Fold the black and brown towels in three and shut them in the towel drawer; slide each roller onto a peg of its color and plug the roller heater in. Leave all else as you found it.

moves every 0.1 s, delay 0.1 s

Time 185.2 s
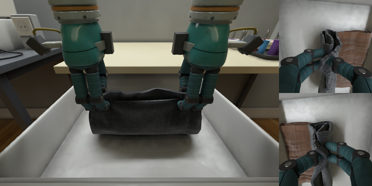C530 R525540306500599511500511401000t500492642i512508644m488507643e600483297 L478540307500599511500489599000t500507642i512491644m488492644e404480299 E500530

R500515488498500500500 L500515487498500500500
R500516487 L500515488
R500516487499500500500 L500516488498500500500
R500515487498500500500e499507498 L500516487
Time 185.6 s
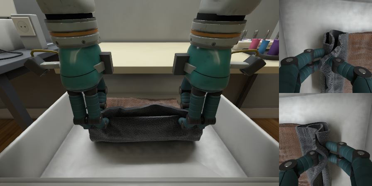C530 R524546301500600510500510400000t500492642i512508644m488507643e600486296 L478546302500600509500491600000t500507642i512491644m488492644e404484299 E500530

R500515488 L500515488499500500500
R500512490499500500500 L500512490499500500500
R500509493499500500500i500472483 L500509493499500500500
R500504497 L500504496
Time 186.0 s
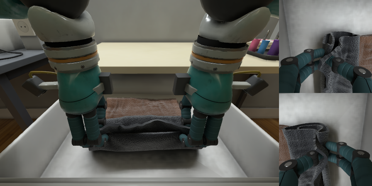C530 R525552296500600507500507400000t500492642i512508644m488508643e599490295 L478553297500600507500493600000t500507642i512491644m488492644e404489297 E500530

hold
R500500500 L500500500
hold
hold
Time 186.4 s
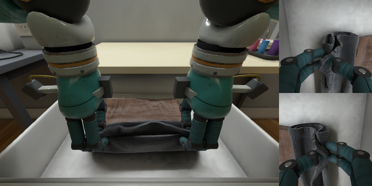C530 R525553296500600507500507400000t500492642i512508644m488508643e599491295 L478553296500600507500493600000t500507642i512491644m488492644e404490297 E500530

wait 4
R500502499 L500502499499500500500
R500504498499500500500 L500504498
R500506496498500500500 L500506497498500500500
R500507495497500500500 L500507496497500500500
